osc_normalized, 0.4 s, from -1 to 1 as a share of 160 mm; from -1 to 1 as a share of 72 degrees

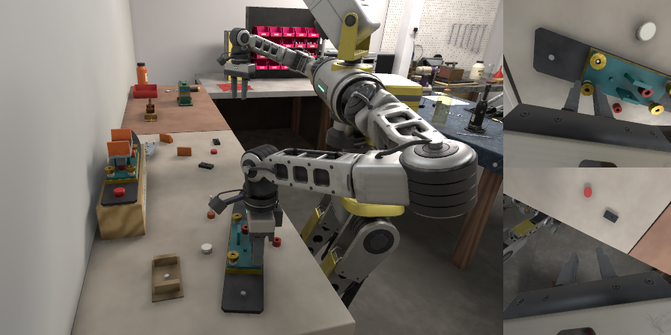R 337 -389 212, 0 0 -100, 81 -59 0, 34. L 283 340 49, 0 0 -100, 7 -100 0, 23. Base. Camera 319 908 514, -3 -91 -42, -100 1 3

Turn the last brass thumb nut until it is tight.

[0.000, 0.000, 0.000, 0.000, 0.000, 0.000, 0.38, 0.000, 0.000, 0.000, 0.000, 0.000, -0.719, 1.00, 0.000, 0.000, 0.000]
